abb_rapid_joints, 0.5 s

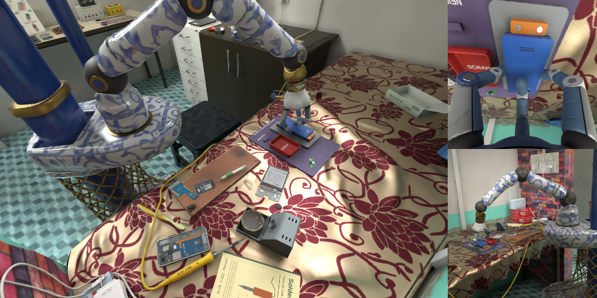R joints 5 53 13 78 -32 44 10, 665 -18 47, 18 -19 -97, 96 26 13, 39, tips 0 -36 145, 27 26 145, 8 -5 123. Torso joints 455. Base. Camera 385 -590 541, 0 71 -71, 100 -6 -6
MoveAbsJ [4.9,53.3,12.9,77.6,-31.7,43.7,9.6], vmax, fine, tool0;
g_MoveTo 38.9;
Set_thumb [0.0,-36.1,145.1];
Set_index [26.5,26.2,145.3];
Set_middle [7.7,-4.8,123.0];
Set_torso [455.2];
Set_base [0.0,0.0,0.0];

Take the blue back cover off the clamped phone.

MoveAbsJ [5.5,52.8,13.6,78.3,-32.1,42.8,7.7], vmax, fine, tool0;
g_MoveTo 20.7;
Set_thumb [0.0,1.6,127.0];
Set_index [-9.8,-14.1,115.8];
Set_middle [7.2,-4.1,127.1];
Set_base [0.3,0.0,0.0];
